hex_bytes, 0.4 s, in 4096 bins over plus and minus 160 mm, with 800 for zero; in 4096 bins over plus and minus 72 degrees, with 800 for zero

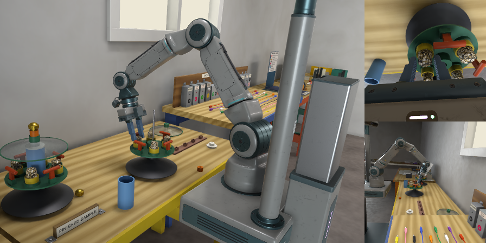R -145 425 1143, 28 94 -19, 56 0 83, 35. Base. Camera 570, 2 29 96, 100 -7 0

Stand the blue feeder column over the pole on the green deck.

7306BB64C7FF839802669800800800
